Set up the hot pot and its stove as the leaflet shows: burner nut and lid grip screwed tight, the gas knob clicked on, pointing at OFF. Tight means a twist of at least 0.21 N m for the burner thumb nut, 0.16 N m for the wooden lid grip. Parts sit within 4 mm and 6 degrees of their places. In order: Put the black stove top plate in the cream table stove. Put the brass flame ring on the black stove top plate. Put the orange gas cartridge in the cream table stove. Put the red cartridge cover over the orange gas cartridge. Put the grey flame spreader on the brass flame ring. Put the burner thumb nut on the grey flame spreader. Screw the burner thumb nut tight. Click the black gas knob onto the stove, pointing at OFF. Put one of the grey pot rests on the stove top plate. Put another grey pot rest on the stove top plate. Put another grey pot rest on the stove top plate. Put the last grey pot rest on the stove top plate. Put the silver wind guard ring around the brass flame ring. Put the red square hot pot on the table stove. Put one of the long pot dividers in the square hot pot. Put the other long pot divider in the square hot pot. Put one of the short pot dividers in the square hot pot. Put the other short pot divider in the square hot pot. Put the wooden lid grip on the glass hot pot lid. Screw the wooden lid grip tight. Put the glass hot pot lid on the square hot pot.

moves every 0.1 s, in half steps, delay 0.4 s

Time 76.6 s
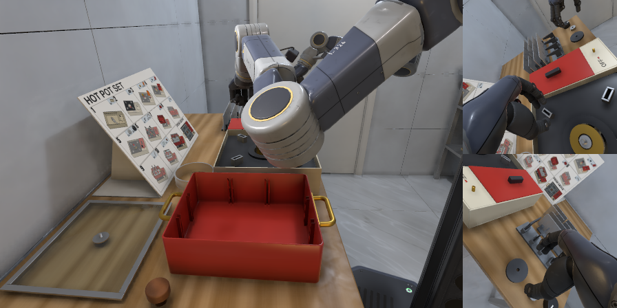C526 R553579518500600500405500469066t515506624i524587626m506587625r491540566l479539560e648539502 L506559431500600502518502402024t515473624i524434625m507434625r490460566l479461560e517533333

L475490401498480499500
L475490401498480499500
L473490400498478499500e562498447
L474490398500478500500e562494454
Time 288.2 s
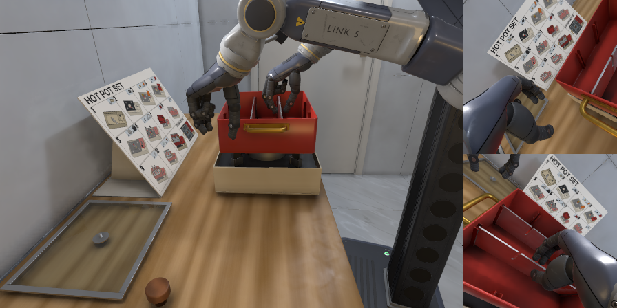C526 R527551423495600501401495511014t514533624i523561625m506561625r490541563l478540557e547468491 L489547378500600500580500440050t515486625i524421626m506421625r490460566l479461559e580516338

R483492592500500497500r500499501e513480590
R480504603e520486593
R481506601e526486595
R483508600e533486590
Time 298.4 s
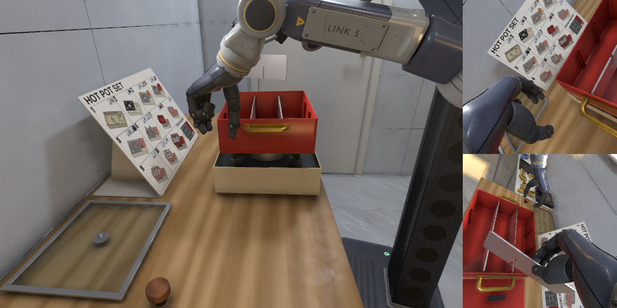C526 R513522451498600497456496410000t515541625i523554625m506553626r490543556l478542551e570512523 L489547378500600500580500440050t515486625i524421626m506421625r490460566l479461559e580516339

R511498423497466500500
R511498423497466500500
R511500426497468500500
R510514437499472502500
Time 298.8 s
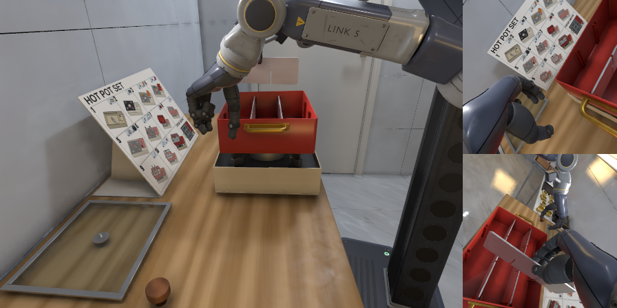C526 R515522433499600496482496402000t515541625i523554625m506553626r490543556l478542551e562508513 L489547378500600500580500440050t515486625i524421626m506421625r490460566l479461559e580516339

R508526453499478502500
R507528478500488500500
R505524496e503504500
R503512502
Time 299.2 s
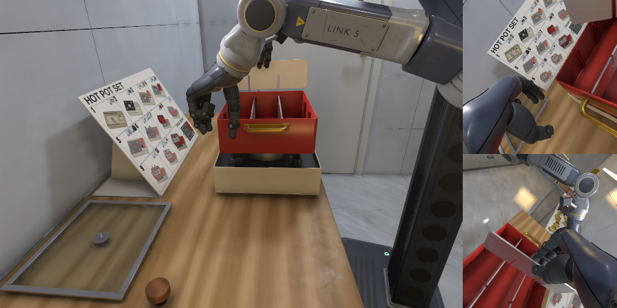C526 R516523418500600495505495400000t515541625i523554625m506553626r490543556l478542551e556503500 L489547378500600500580500440050t515486625i524421626m506421625r490460566l479461559e580516339

R502502504
R503498502497500500500
hold
hold
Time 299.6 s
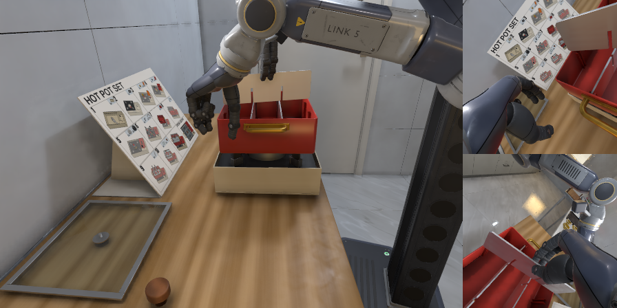C526 R517529414501600495512495401000t515541625i523554625m506553626r490543556l478542551e556503498 L489547378500600500580500440050t515486625i524421626m506421625r490460566l479461559e580516339

R503504500504494501500
R504510498504490501500
R504510498502492501500
R504510501502498501500
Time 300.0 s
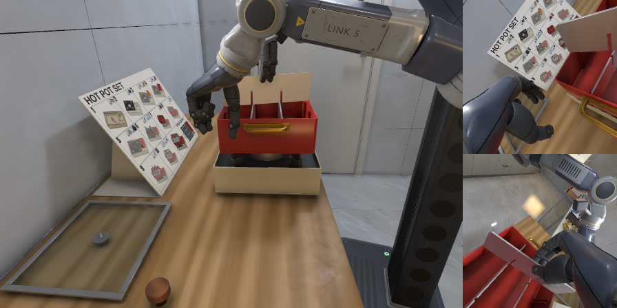C526 R517529414501600494512494401000t515541625i523554625m506553626r490543556l478542551e557504498 L489547378500600500580500440050t515486625i524421626m506421625r490460566l479461559e580516339

R503510502
R503508502500502500500
R503504502500516500500
R503500502500530500500
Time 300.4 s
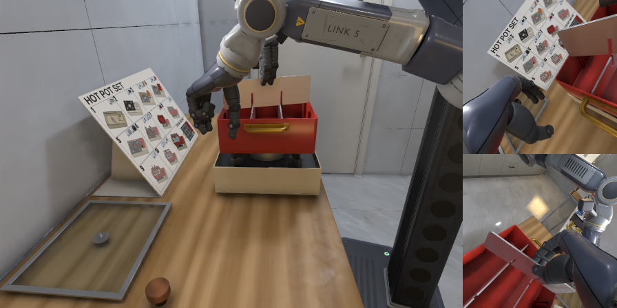C526 R517531413501600496518496402000t515541625i523554625m506553626r490543556l478542551e556503496 L489547378500600500580500440050t515486625i524421626m506421625r490460566l479461559e580516339

R503498502499530502500
R504498501500526500500
R504498501500516500500
R503498500
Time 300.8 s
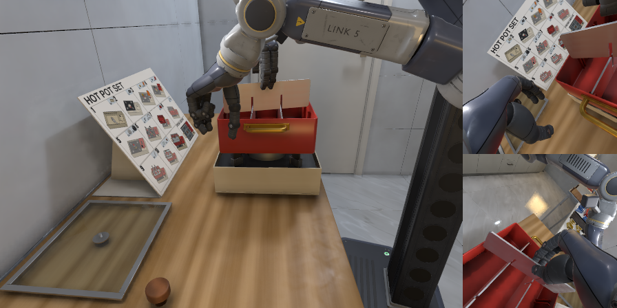C526 R517533413500600497506496400000t515541625i523554625m506553626r490543556l478542551e558506498 L489547378500600500580500440050t515486625i524421626m506421625r490460566l479461559e580516339

hold
hold
hold
R504500501
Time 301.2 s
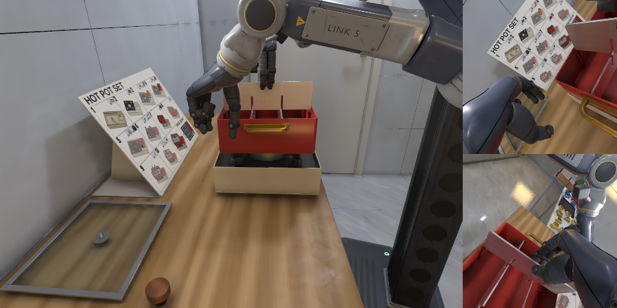C526 R517533413500600496493496400000t515541625i523554625m506553626r490543556l478542551e559508500 L489547378500600500580500440050t515486625i524421626m506421625r490460566l479461559e580516339

R504502501500500503500
R503504502
R503506502500500500500
R503508502
R504512501
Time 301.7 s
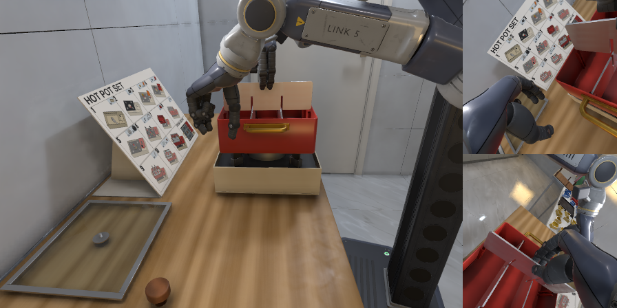C526 R517533413499600496493496400000t515541625i523554625m506553626r490543556l478542551e559508500 L489547378500600500580500440050t515486625i524421626m506421625r490460566l479461559e580516339

R502514501
R502508501
hold
R504498501
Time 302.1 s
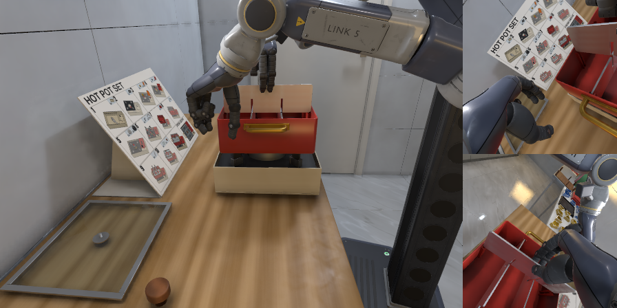C526 R517535413499600496493496400000t515541625i523554625m506553626r490543556l478542551e560509500 L489547378500600500580500440050t515486625i524421626m506421625r490460566l479461559e580516339

hold
R504502501
R503518502
R502534501
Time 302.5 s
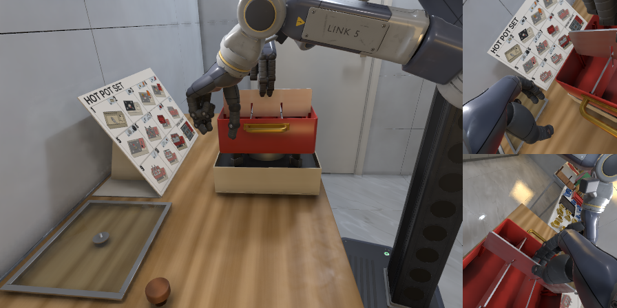C526 R517537413499600497493496400000t515541625i523554625m506553626r490543556l478542551e561510500 L489547378500600500580500440050t515486625i524421626m506421625r490460566l479461559e580516339

R502546501t500517494m500492496e509512502
R504550501
R503540502
R503530502
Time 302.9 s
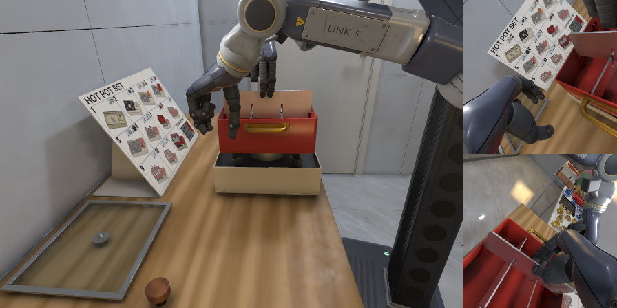C526 R517540413499600496493496400000t515541625i523554625m506553626r490543556l478542551e562512500 L489547378500600500580500440050t515486625i524421626m506421625r490460566l479461559e580516339

R504516501
hold
hold
Rt500513495i499494498m499494497
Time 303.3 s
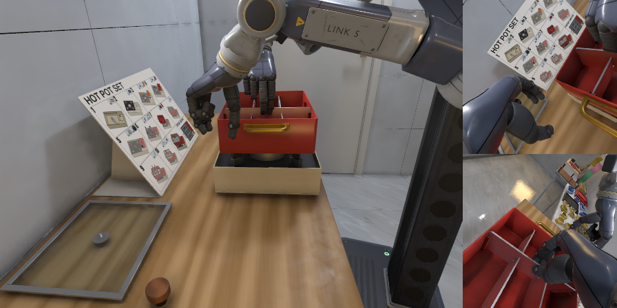C526 R517550413499600497493496400000t515541625i523554625m507553626r490543556l478542551e564515500 L489547378500600500580500440050t515486625i524421626m506421625r490460566l479461559e580516338

Rt500504499i500498499m500498499
Rt500499500i500501500m500501500
Rt500498500i500502500m500502500
Rt500497500i500503500m500503500
R502500501t500496500i500504500m500504500
Rt500493499i500506500m500507499r500499502l500498504
Rt500495499i500504500m500505499r500498506l500499503
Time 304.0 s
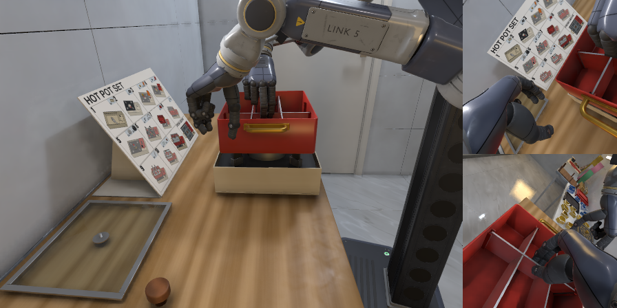C526 R517552413499600496493496400002t515538625i523556625m506555626r490543556l478542551e564515500 L489547378500600500580500440050t515486625i524421626m506421625r490460566l479461559e580516338

Rr500499504l501498506
Rr500499503l500500503
R503494502r500500502l500500503
R503476502l500500502
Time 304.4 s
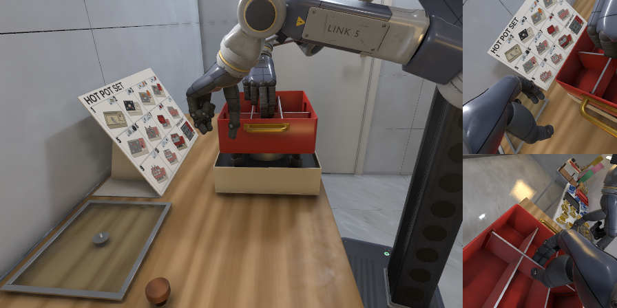C526 R517552413499600496493496400014t515532624i523561625m506561625r490541560l478541554e564515500 L489547378500600500580500440050t515486625i524421626m506421625r490460566l479461559e580516338

R502454504500502500500r500499505l501499503
R502440521500510500500t501505499i500498499m500498499r500499503l501499502
R501438546500518500500t500501500i500499500m500499500r500499503
R500460570500526500500t501505499i500498500m500498500r499500500
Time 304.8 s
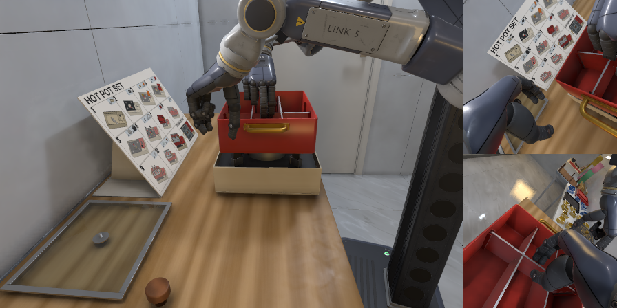C526 R517550413499600497493496400015t515532624i523561625m506562625r490541562l478540557e564514500 L489547378500600500580500440050t515486625i524421626m506421625r490460566l479461559e580516338

R501488586501532498500t501509497i500496499m500496498r500501498l500500498e531520558
R500502590501536498500t500498500i500501500m500501500r500500501l500500501
R499502592503536500500i500501501m500501501r500500501l500500501
R499500592503536500500t499494502
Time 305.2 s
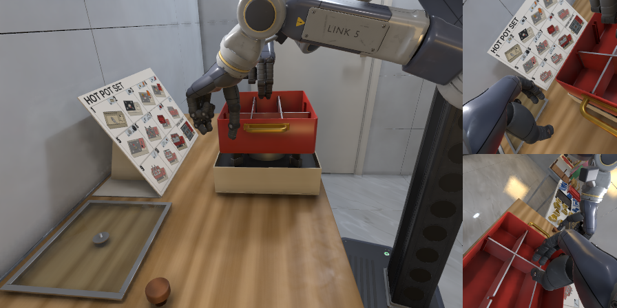C526 R516538425498600497477496403010t515535624i523560625m506560625r490540565l479539559e565514507 L489547378500600500580500440050t515486625i524421626m506421625r490460566l479461559e580516338

R497500590501536498500
R499500592501536498500
R499500592500536500500
R499502592503536500500e546516525
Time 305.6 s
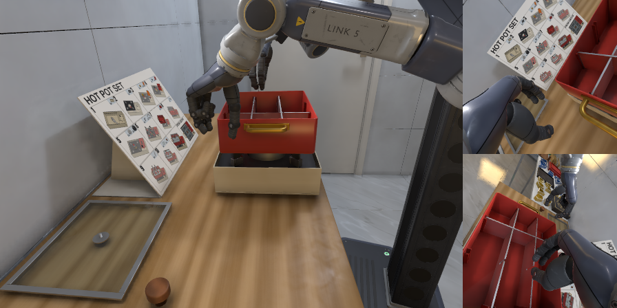C526 R515538446498600498451497413012t515533624i523560626m506561625r490540566l478539560e575520518 L489547378500600500580500440050t515486625i524421626m506421625r490460566l479461559e580516338

R499502592503536500500e540512523
R499500592501536498500
R499500592501536498500
R497500590501536498500
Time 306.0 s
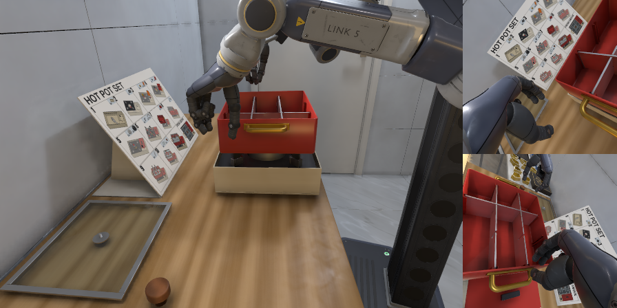C526 R515539466498600499428498430012t515533624i523560626m506560626r490540566l478539560e587526524 L489547378500600500580500440050t515486625i524421626m506421625r490460566l479461559e580516338

R499500592501536498500
R499500592501536498500
R499500592500536500500
R499500592500536500500
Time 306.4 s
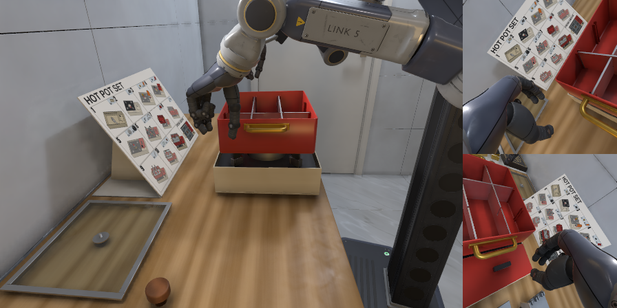C526 R514539484499600499413499450012t515533624i523560626m506560626r490540566l478539560e595529527 L489547378500600500580500440050t515486625i524421626m506421625r490460566l479461559e580516338

R499502592501536498500e517498510
R499506592501536498500e514496511
R498512589503536500500e515500506
R499536582502534501500
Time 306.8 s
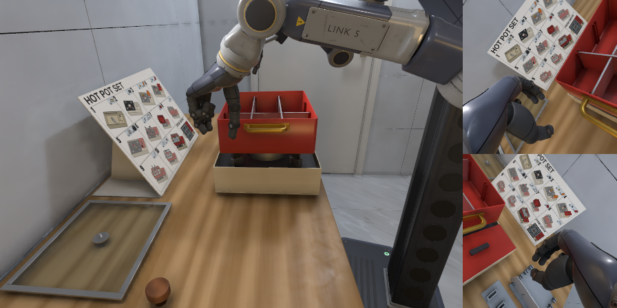C526 R513539507499600499402499480012t515534624i523560626m506560626r490540566l478539560e601531528 L489547378500600500580500440050t515486625i524421626m506421625r490460566l479461559e580516338

R498564569500528500500
R500588543500518500500
R501598518
R502590504502502501500
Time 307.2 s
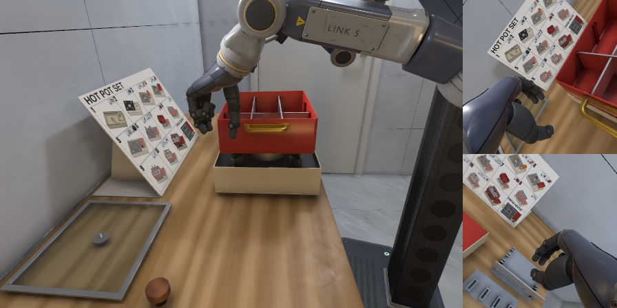C526 R512544524500600500400500504012t515534624i523560626m506560626r490540566l478539560e605531529 L489547378500600500580500440050t515486625i524421626m506421625r490460566l479461559e580516339

R503574500
R503552500
R503530500
R503512500
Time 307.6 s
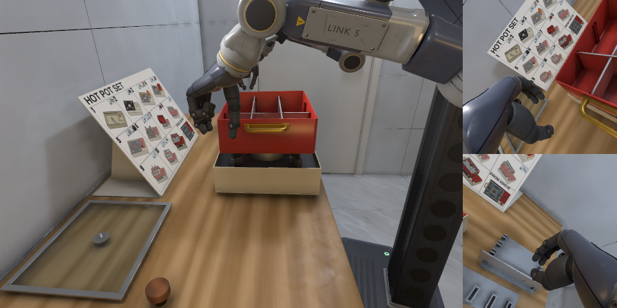C526 R512566530500600500401500512012t515534624i523560626m506560626r490540566l478539560e611536521 L489547378500600500580500440050t515486625i524421626m506421625r490460566l479461559e580516339

hold
hold
hold
R502518501
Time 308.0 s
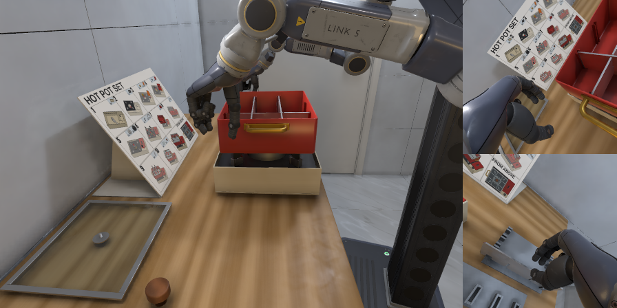C526 R512572530500600500401500512012t515534624i523560626m506560626r490540566l478539560e613537518 L489547378500600500580500440050t515486625i524421626m506421625r490460566l479461559e580516339

R502538501
R503540500
R503530500
R503516500e501500506
hold
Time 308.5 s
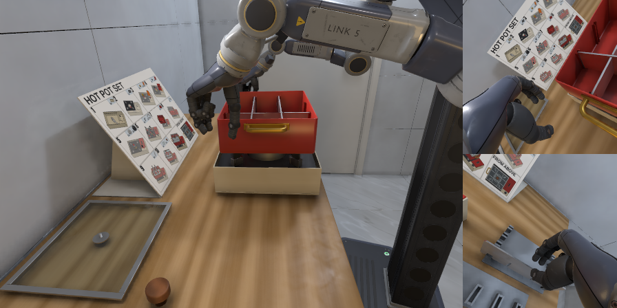C526 R512576530500600500401500512012t515534624i523560626m506560626r490540566l478539560e614538517 L489547378500600500580500440050t515486625i524421626m506421625r490460566l479461559e580516339

R503500502500500500500
Rt500504501i500494500m500495500
hold
Rt500505500i500493499m500494500
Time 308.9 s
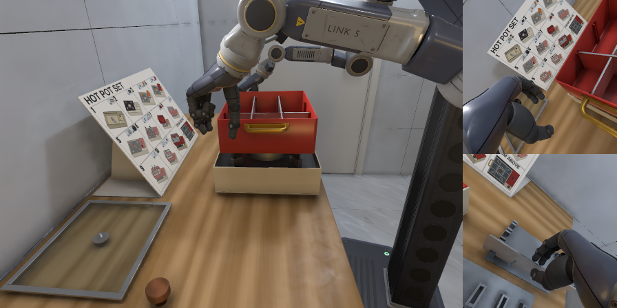C526 R512580530500600500401500512012t515534624i523560626m506560626r490540566l478539560e614538517 L489547378500600500580500440050t515486625i524421626m506421625r490460566l479461559e580516338

Rt500507499i500494499m500494499
Rt500503499i500498499m500499499
Rt501509497i499495498m499497498r500500499l501500499
Rt502515495i498493497m499495497r500500497l501500497
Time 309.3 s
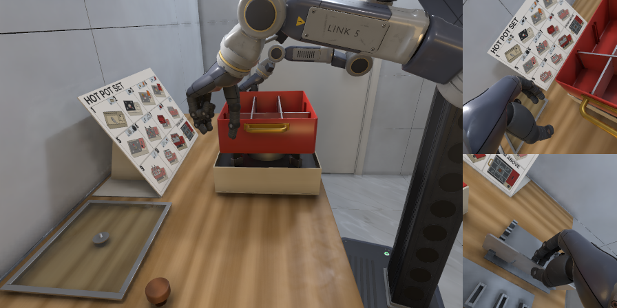C526 R512581530500600500401500512002t515537625i523554626m506555626r490540566l478539560e614538517 L489547378500600500580500440050t515486625i524421626m506421625r490460566l479461559e580516338

Rt502517494i498491497m499493497
Rr500500497
R502494501i498490496r500500497l501500497
R502478501
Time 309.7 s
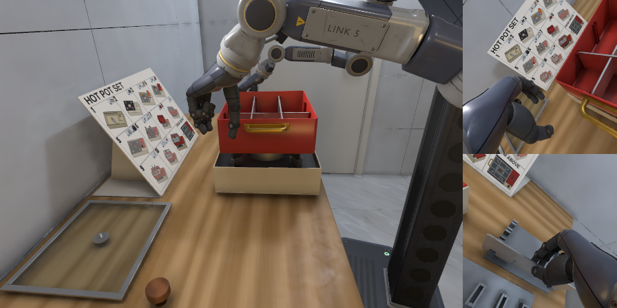C526 R512581530500600500401500512000t515539624i524553625m506554625r490540565l479539559e614538517 L489547378500600500580500440050t515486625i524421626m506421625r490460566l479461559e580516338

R502456501r500500497
R503430500r500501497l500500498
R503408500
R502394501r500501497l500500498
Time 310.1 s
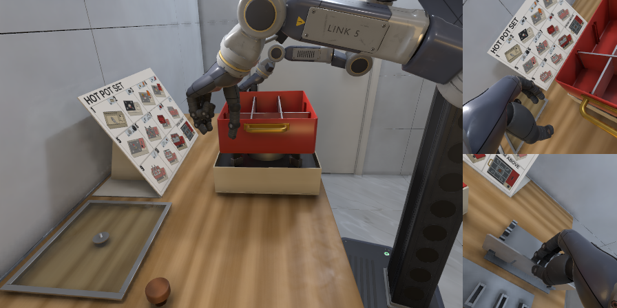C526 R512579530500600500401500512000t515540624i524553626m506553625r490540561l479539555e614538518 L489547378500600500580500440050t515486625i524421626m506421625r490460566l479461559e580516338

R502390501
R502390494500496500500e466468549
R502392487500492500500r500501499l500501499
R506398472498484499500
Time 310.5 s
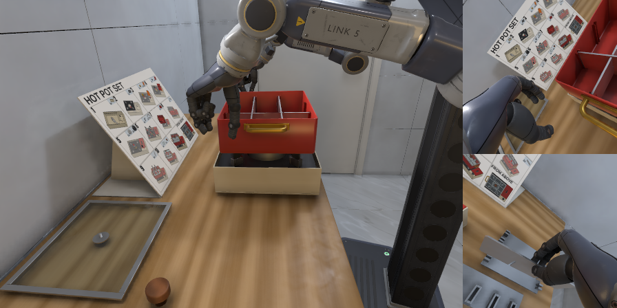C526 R512557530500600500401500512000t515540624i524552625m506553625r490541558l479539553e611535522 L489547378500600500580500440050t515486625i524421626m506421625r490460566l479461559e580516338

R506408455498476499500
R508426443500470500500r499501499l500501499
R508446436499464502500
R508464433499462502500
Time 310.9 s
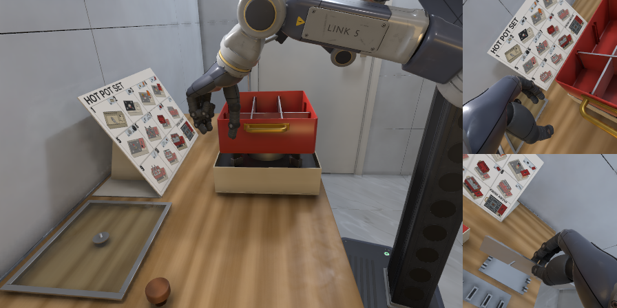C526 R512536527500600500400500505000t515540624i524552625m506553625r490541557l478540552e602528532 L489547378500600500580500440050t515486625i524421626m506421625r490460566l479461559e580516339

R508478433499464502500
R507486435499464502500e482488504
R507492435499464502500
R508496436499464502500
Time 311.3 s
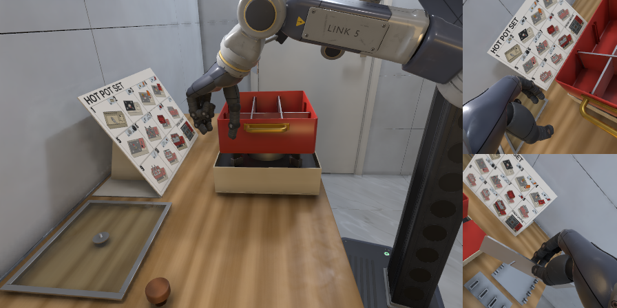C526 R513524513499600500402499479000t515540624i524552625m506553625r490542556l478541551e595523536 L489547378500600500580500440050t515486625i524421626m506421625r490460566l479461559e580516339

R509498434499462502500
R508500433499462502500
R508500433497464500500
R509498434497464500500
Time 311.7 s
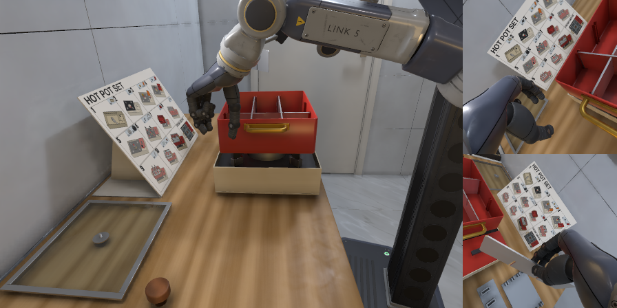C526 R514522498498600500412498453000t515540624i524552625m506553625r490542556l478541551e591521535 L489547378500600500580500440050t515486625i524421626m506421625r490460566l479461559e580516339

R508498436499464502500
R507498435499464502500
R508498433499464502500
R509498434499464502500
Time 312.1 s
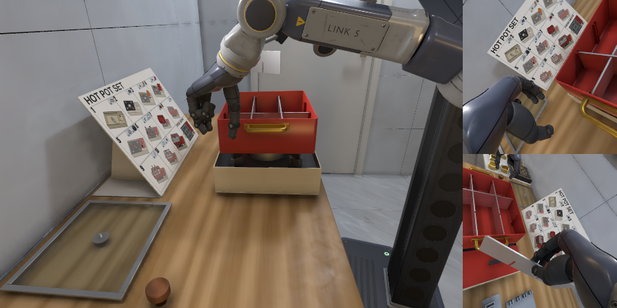C526 R516522481498600498432497427000t515540624i524552625m506553625r490542556l478541551e586520533 L489547378500600500580500440050t515486625i524421626m506421625r490460566l479461559e580516339

R508498436497464500500
R508498436497464500500
R508498436499464502500
R509500434499464502500e461476476
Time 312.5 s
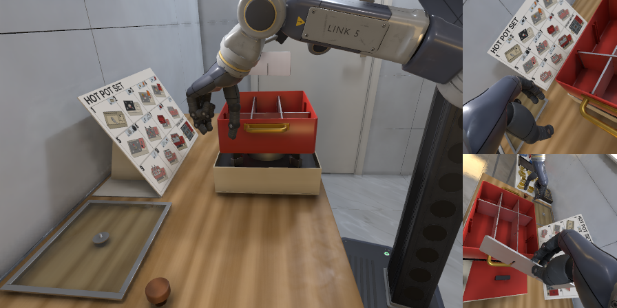C526 R517522468498600497452496413000t515540624i524552625m506553625r490542556l478541551e579517529 L489547378500600500580500440050t515486625i524421626m506421625r490460566l479461559e580516339

R509498434497464500500
R508498436497464500500
R508500436497464500500
R507510440500468500500
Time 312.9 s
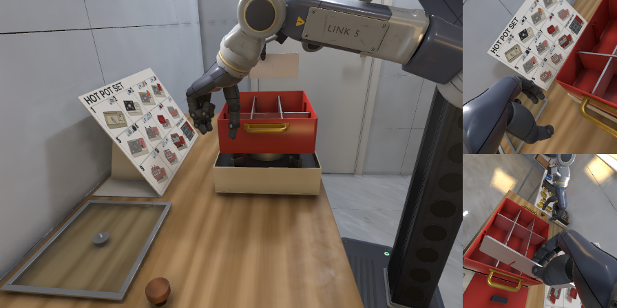C526 R518522453499600496478496403000t515540624i524552625m506553625r490542556l478541551e570513523 L489547378500600500580500440050t515486625i524421626m506421625r490460566l479461559e580516339

R506522452500474500500
R505528474497484500500
R505528494
R505518504
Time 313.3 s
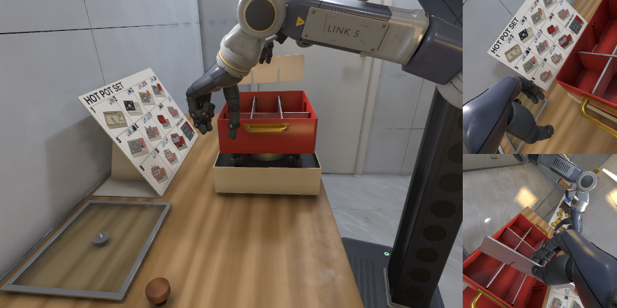C526 R519523438500600495505495400000t515540624i524552625m506553625r490542556l478541551e563508514 L489547378500600500580500440050t515486625i524421626m506421625r490460566l479461559e580516338

hold
hold
hold
R503504500503506502500
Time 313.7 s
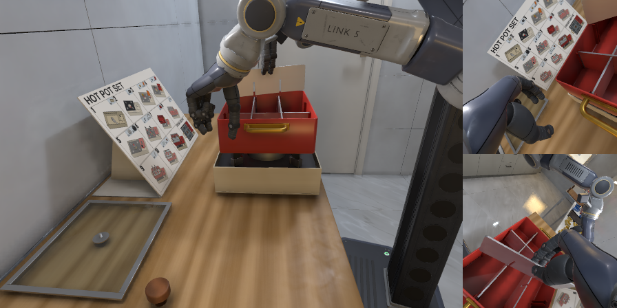C526 R519529435501600494512494401000t515540624i524552625m506553625r490542556l478541551e563510512 L489547378500600500580500440050t515486625i524421626m506421625r490460566l479461559e580516338

R503510500506510505500i497490496r500501500l500501500
R504512501503508502500
R503510502
R502508501
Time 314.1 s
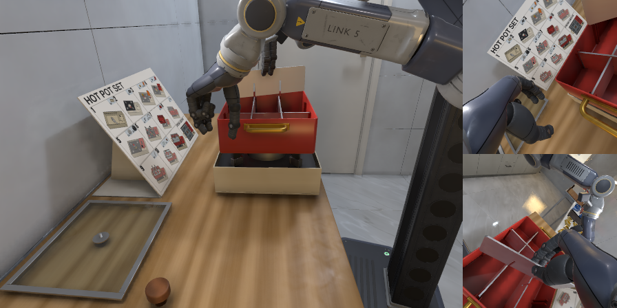C526 R519530434500600495511495401000t515540624i524552625m506553625r490542556l478541551e563510512 L489547378500600500580500440050t515486625i524421626m506421625r490460566l479461559e580516338

R502508501500502500500
R504504501500516500500
R504500501500530500500
R504498501502530501500
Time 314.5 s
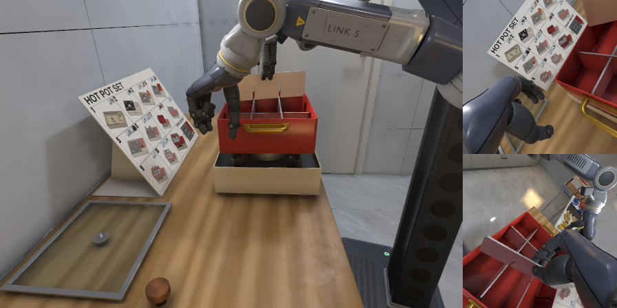C526 R519532435499600496507496400000t515540624i523552625m506553625r490543556l478542551e564512512 L489547378500600500580500440050t515486625i524421626m506421625r490460566l479461559e580516338

R503498502500526500500e510506510
R502498501500516500500
hold
hold
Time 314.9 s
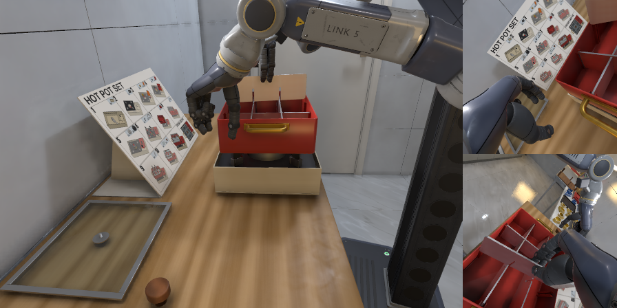C526 R519533435498600497490497401000t515540624i523552625m506553625r490543556l478542551e567515513 L489547378500600500580500440050t515486625i524421626m506421625r490460566l479461559e580516338

hold
hold
R504500501
R504502501
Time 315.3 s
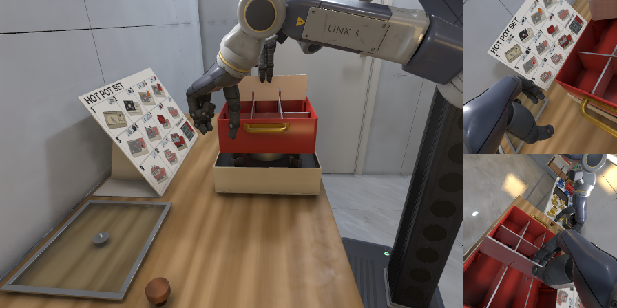C526 R519533434498600497483497402000t515540624i523552625m506553625r490543556l478542551e568515514 L489547378500600500580500440050t515486625i524421626m506421625r490460566l479461559e580516339

R503504502
R503506502
R503508502
R502512501
R502514501
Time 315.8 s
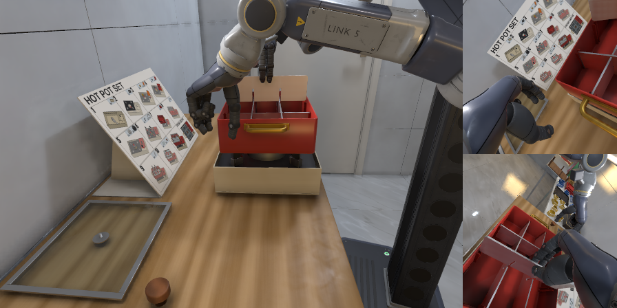C526 R519534434498600497483497402000t515540624i523552625m506553625r490543556l478542551e568515514 L489547378500600500580500440050t515486625i524421626m506421625r490460566l479461559e580516339

R504508501
hold
hold
hold
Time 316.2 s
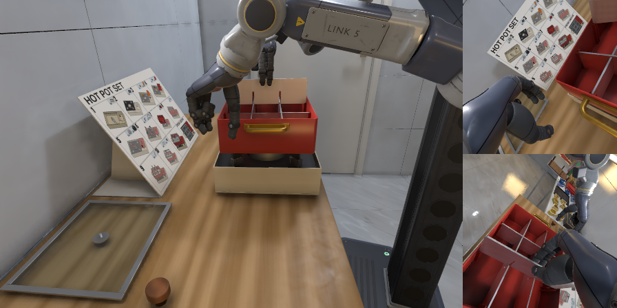C526 R519536435498600498483497402000t515540624i523552625m506553625r490543556l478542551e569516514 L489547378500600500580500440050t515486625i524421626m506421625r490460566l479461559e580516339

R502516501
R502538501
R504548501
R504548501
